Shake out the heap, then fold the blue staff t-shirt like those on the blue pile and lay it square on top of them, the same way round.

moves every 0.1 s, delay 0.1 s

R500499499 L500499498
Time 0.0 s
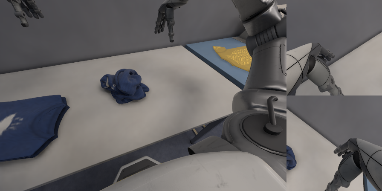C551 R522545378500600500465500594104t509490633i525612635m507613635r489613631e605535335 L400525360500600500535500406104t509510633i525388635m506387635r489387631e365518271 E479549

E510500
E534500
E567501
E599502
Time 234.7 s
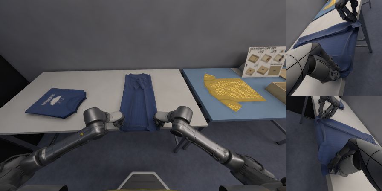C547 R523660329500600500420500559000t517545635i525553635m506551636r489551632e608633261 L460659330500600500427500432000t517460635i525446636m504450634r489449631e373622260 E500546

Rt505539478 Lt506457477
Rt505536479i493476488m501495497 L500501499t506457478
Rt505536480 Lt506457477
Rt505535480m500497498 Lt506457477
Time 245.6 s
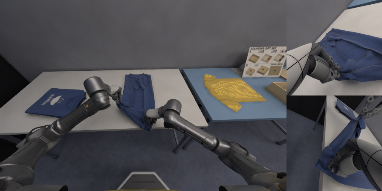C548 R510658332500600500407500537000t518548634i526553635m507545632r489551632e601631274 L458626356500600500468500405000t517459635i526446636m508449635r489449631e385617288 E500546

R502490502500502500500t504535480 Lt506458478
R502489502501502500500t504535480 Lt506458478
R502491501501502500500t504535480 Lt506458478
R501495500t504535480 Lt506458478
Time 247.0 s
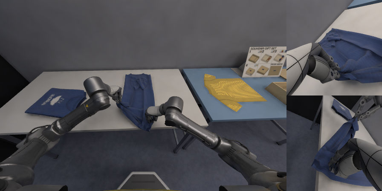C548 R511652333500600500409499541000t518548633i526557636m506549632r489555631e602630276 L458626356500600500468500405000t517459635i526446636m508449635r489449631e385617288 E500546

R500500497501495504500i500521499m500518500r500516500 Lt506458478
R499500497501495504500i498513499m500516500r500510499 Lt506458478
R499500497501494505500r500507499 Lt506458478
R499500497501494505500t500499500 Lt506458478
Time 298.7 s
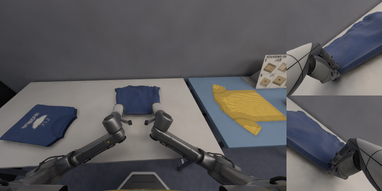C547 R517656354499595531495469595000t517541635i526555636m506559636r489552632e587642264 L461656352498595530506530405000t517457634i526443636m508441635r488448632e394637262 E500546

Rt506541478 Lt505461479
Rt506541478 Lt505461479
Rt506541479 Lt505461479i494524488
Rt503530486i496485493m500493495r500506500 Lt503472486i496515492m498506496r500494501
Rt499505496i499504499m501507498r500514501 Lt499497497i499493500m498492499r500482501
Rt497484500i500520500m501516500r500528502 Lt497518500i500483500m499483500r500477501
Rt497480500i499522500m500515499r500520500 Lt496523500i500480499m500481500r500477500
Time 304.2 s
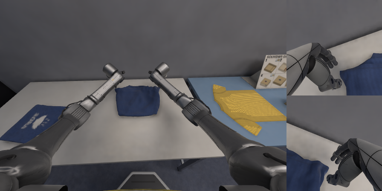C548 R535645421499600497532504595040t514522634i525579635m506579636r489579631e563606317 L437645418502600497543497410040t514477634i525421635m507421635r488421632e415607314 E500546

hold
hold
R501507503500504500500 L499508502500499500500
R502515506501507500500 L498516506501497500500
R502519508501508500500 L498521508501496501500
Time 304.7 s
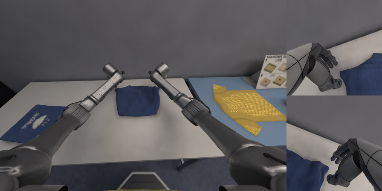C548 R535647422499600497534504594040t514522634i525579635m506579636r489579631e562605317 L437646419502600497543497410040t514477634i525421635m507421635r488421632e416607314 E500546

R501519507502508499500 L499520507501497501500
R501514504 L500515503
R500510500501502500500 L500510499501499500500
R501508497 L500507498
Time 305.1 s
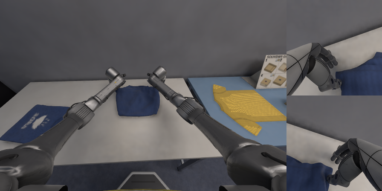C548 R536654425499600498543502590040t514522634i525579635m506579636r489579631e556604318 L436655422501600498547497412040t514477634i525421635m507421635r488421632e420608315 E500546

R501507497 L500507498
R501508498 L500508498
R500508498 L500508498
R500504498 L501505499
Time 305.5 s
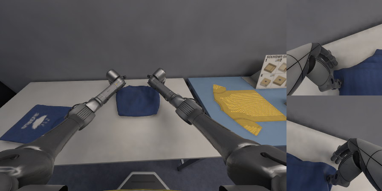C548 R536658425499600498544502590040t514522634i525579635m506579636r489579631e554604318 L436658422501600498548498412040t514477634i525421635m507421635r488421632e421609314 E500546

hold
L501498498
hold
hold
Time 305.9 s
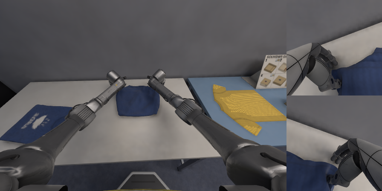C548 R536660425499600498544502590040t514522634i525579635m506579636r489579631e554605317 L436660422501600498548498412040t514477634i525421635m507421635r488421632e422609314 E500546

hold
hold
hold
R500498497
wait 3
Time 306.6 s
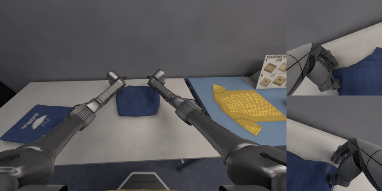C548 R536660424499600498544502590040t514522634i525579635m506579636r489579631e554605317 L436660422501600498548498412040t514477634i525421635m507421635r488421632e421609314 E500546

hold
L500500499
R500500498 L500501499
L501501498
L501501498
R501500499
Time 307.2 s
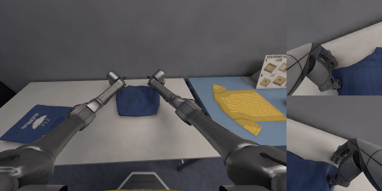C548 R536660424499600498544502590040t514522634i525579635m506579636r489579631e554605317 L436660422501600498548498412040t514477634i525421635m507421635r488421632e422609314 E500546

hold
hold
hold
Rt501503500i500497500m500495499r500497500 Lt500497500i500503500m500503500r500504500
Rt501505500i500496500m500494499r500495500 Lt501495500i500505500m500504500r500506500
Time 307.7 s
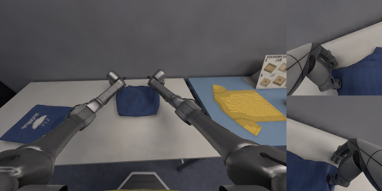C548 R536660425499600498544502590040t514522634i525579635m506579636r489579631e554605318 L436660422501600499548498412040t514477634i525421635m507421635r488421632e422609314 E500546

Ri500496500 Lm500504500
Rt501504500i500496500m500495500r500495500 Lt501496500i500505500m500504500r500506500
Rt501504500i500496500m500496500r500495500 L500501499t501496500i500505500m500504500r500506500
Rt501504500i500496500m500496500r500495500 Li500505500m500504500r500506500
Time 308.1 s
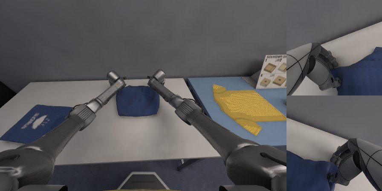C548 R536660425499600498544502590029t515527634i525574635m506572635r489573631e554605318 L436660422501600498548498412031t515473634i525427635m507426635r488428632e422609314 E500546

Rt501504500i500496500m500495500r500495500 Lt501496500i500505500m500504500r500506500
Rt501504500i500496500r500495500 L500502498t501496500i500505500m500504500r500506500
R500500498t501504500i500496500m500496500r500495500 Lt501495500i500505500m500504500r500506500
Rt501505500i500495500m500495500r500495500 Lt501495500i500505500m500505500r500506500
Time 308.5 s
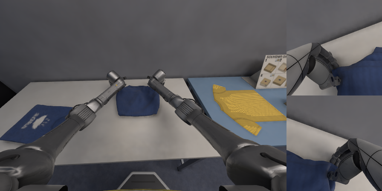C548 R536660425499600498544502590020t515531634i525569635m506566635r489567631e554605318 L436660422501600498548498412023t515471634i525433635m507431635r488436632e422609314 E500546

Rt501505500i500495500r500495500 L500501499t501495500i500505500m500505500r500506499
Rt501505500i500495500m500495500r500495500 Lt501494500i500505500m500505500r500506499
R500501499t501505500i500495500m500495500r500495500 Lt501494500i500505500m500505500r500506500
Rt501505500i500495500m500495500r500495500 L500502499t501494500i500506500m500505500
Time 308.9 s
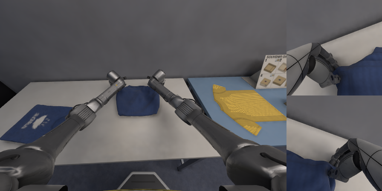C548 R536660425499600498544502590011t516535635i525563635m506562635r489561631e554605318 L436660422501600498548498412014t516467635i525438636m507436635r488443631e422609315 E500546

Rt501506500i500495500m500495500r500495500 Lt501494500i500506500m500505500r500504500
R501500499t501506500i500495500m500494500r500495500 Lt501493500i499506500m500505500
Rt501507500i500494500m500494500r500495500 L499502499t501492500i499507499m500505500
R501501499t501508499i500494499m500494499r500496500 Lt501497499m500505500r500501500
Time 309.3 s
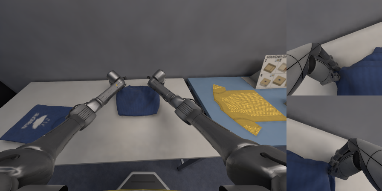C548 R536660425499600498544502590002t517539635i525558636m506556637r489555632e554605318 L436660422501600498548498412004t516463636i525444636m507443636r488448631e422609315 E500546

Rt501505499i499496499m500497499 Lm500506500
Rt503521493i497489496m499491496 L500502499t502486496i498506498m500503498
Rt505535485i495482492m499487493 L500501498t504470490i496514495m499506496
Rt506544477i494476488m499484491 Lt506457481i494521490m499509493
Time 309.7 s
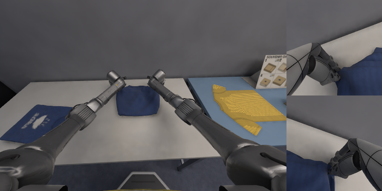C548 R536660425499600498544502590000t517540636i525555636m506555637r489551631e554605318 L436660422501600498548498412001t516463635i525446636m507445636r488449631e422609315 E500546

Rt506544477 Lt506456478i494523488m499512493
Rt506543477 Lt506457478
R500500498t506543477 Lt506457478i493524488
Rt506542477 Lt506457478
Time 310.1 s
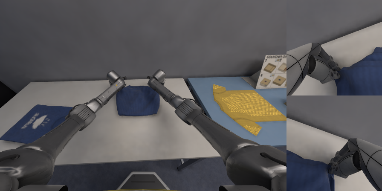C548 R536660425499600498544502590000t517542635i525555636m505553636r489551631e554605318 L436660422501600498548498412000t517460635i525445636m508443636r488449631e422609315 E500546

R501501499t506542477 Lt506457478
Rt506542477 Lt506457478
Rt506542477 Lt506457478
Rt506542477 L500501499t506457478
Rt506542477 Lt506457478
Rt506542477 Lt506457478
Rt506542477 Lt506457478
Rt506542477 Lt506457478
Rt506542477 Lt506457478
R500498497500499500500t506542477 L500499498500501501500t506457478
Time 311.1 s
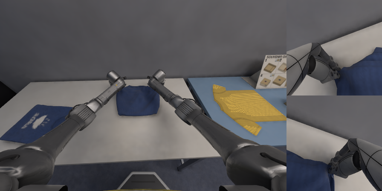C548 R536660425499600498544502590000t517542635i525555636m505553636r489551631e554605318 L436660422501600498548498412000t517460635i526445636m508443636r488449631e422609315 E500546

R499494496501498499500t506542477 L501495497501502501500t506457478
R499491495501496499500t506542478 L501491495501502501500t506457478m497514493
R499488494502496499500t506542478 L501488494501502501500t506457478
R500486491501496500500t506542478 L502486492501503500500t506458478
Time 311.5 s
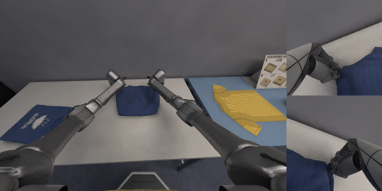C548 R535658423500600499540501592000t517543635i525555636m505553636r489551631e556606316 L436658421500600499546499411000t517459635i526445636m506444636r488449631e420610313 E500546

R500484487500495500500t506541478 L503483488501504500500t506459478
R500481484500493500500t506541478 L503481484500505500500t506459478
R500480483500493500500t506541478 L503480483499506500500t506459478
R500480484500494500500t506541478 L503480483499506500500t506459478
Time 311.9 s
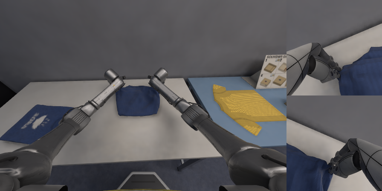C548 R535652419501600500534499594000t517543635i525555636m505553636r489551631e562610313 L437652417500600501541501409000t517458635i526445636m504447635r488449631e415612310 E500546

R500481484499494500500t506541478 L503480483500506500500t506459478
R500485487499495500500t506541478 L502484487500504500500t506459478
R500492493t506541478 L501492493499502500500t506459478
Rt506541478 Lt506459478
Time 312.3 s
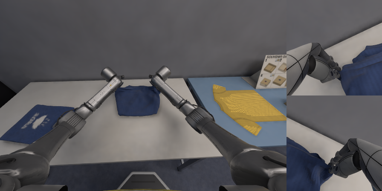C548 R535644413501600501525499597000t517543635i525555636m505553636r489551631e568613311 L438644410500600501534501406000t517458635i526445636m504447635r488449631e410614307 E500546

Rt506541478 Lt506459478
Rt506541478 Lt506459478
Rt506541478 Lt506459478
Rt506541478 Lt506459478
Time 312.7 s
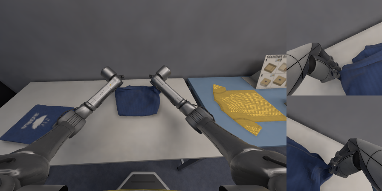C548 R535644413501600500525500597000t517543635i525555636m505553636r489551631e568613311 L438644410499600500533500406000t517457635i526445636m504447635r488449631e410614307 E500546

Rt506541478 L500498498t506459478
Rt506541478 Lt506459478
Rt506541478 Lt506459478
Rt506541478 Lt506459478
Rt506541478 L501499499t506460478
Rt506541478 Lt506460478
Rt506541478 Lt506460478
Rt506541478 Lt506460478
Rt506541478 Lt505460478
Rt506541478 Lt505460478
R501498498500499500500t506541478 L500498498t505460478
R502491492500497500500t506541478 L500491491500503500500t505460478
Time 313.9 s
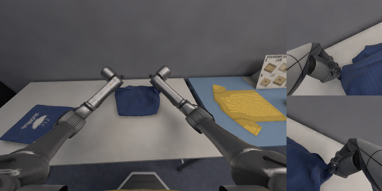C548 R535644413501600500525500597000t517543635i525555636m505553636r489551631e568613311 L438644410499600500533500406000t517457635i527445636m504447635r488449631e410614307 E500546

R504482483500494500500t506541478 L499482482500506500500t505460478
R504476477500491500500t506541478 L499476476500508500500t505460478
R505475476500490501500t506541478 L499476475500508499500t505460478e481499492
R505476477500491501500t506541478e520500495 L499476476500508499500t505460478e481497493
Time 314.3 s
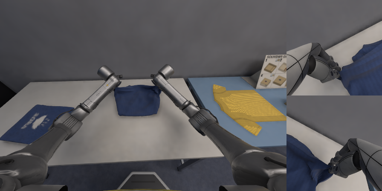C548 R536638407501600500518499598000t517543635i525555636m505553636r489551631e573615308 L438638404499600500526500404000t517457635i527445636m504447635r488449631e405615304 E500546

R505477477499491500500t506541478 L500477477499509500500t505460478
R504476477499491500500t506541478 L500476476499509500500t505460478
R505476477499491500500t506541478 L499475476499508500500t505460478
R505475476499491500500t506541478 L499475476499508500500t505460478
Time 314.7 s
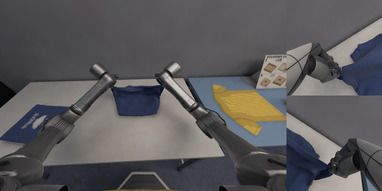C548 R538629398500600501505499600000t517543635i525555636m505553636r489551631e581616305 L437629395500600501514501401000t517457635i527445636m504447635r488449631e397614300 E500546

R505475476499491500500t506541478 L499475476499509500500t505460478
R505476477499491500500t506541478i494476488 L499476476499509499500t505460478
R505476477499490500500t506541478 L499476476499509499500t505460478
R505476477499490501500t506541478 L499476476499508500500t505460478
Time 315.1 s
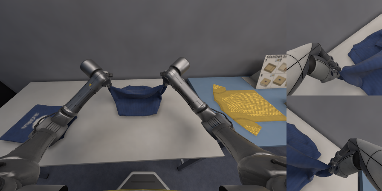C548 R539620390500600501493499600000t517543635i525555636m505553636r489551631e587615304 L437620386500600501504501400000t517457635i527445636m504447635r488449631e391612298 E500546

R505476477499491501500t506541478 L499475476499508500500t505460478
R505475477499491500500t506541478 L500476476499509500500t505460478
R505475477499491500500t506540478 L499476476499509500500t505460478
R503483484499494500500t506540478 L499483483499506500500t505460478
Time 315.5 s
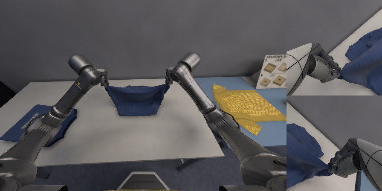C548 R541609379500600501479499598000t517544635i526555636m505553636r489551631e593613303 L436609376500600501490501400000t517457635i526445636m504447635r488449631e386610296 E500546

Rt505540478 Lt505460478
R500498499500499500500t506540478 Lt505460478
Rt505540478 Lt505460478
Rt505540478 Lt505460478
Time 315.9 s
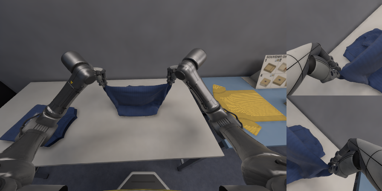C548 R542605376500600500473500596000t517544635i526555636m505553636r489551631e594612303 L436605372500600500485500401000t517457635i526444636m504447635r488449631e384608296 E500546

Rt505540478 Lt505460478
Rt505540478 Lt505460478
Rt505540478 Lt505460478
Rt505540478 Lt505460478
